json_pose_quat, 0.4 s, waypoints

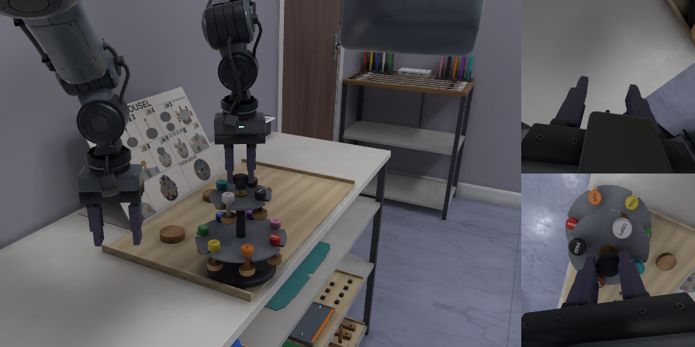R 291 -13 1046, 0 0 -100, 92 39 0, 29. L 427 208 1001, 0 0 -100, -91 -41 0, 53. Base. Camera -47 820 1420, 31 -87 -38, -94 -34 0
{"right": {"position": [0.291, -0.013, 1.046], "rotation": [0.002, -0.553, -0.833, 0.001], "gripper": 0.029}, "left": {"position": [0.427, 0.208, 1.001], "rotation": [0.000, -0.839, 0.545, -0.001], "gripper": 0.053}, "base": [0.000, 0.000, 0.000]}

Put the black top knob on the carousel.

{"right": {"position": [0.291, -0.013, 1.041], "rotation": [0.001, -0.552, -0.834, 0.002], "gripper": 0.000}}
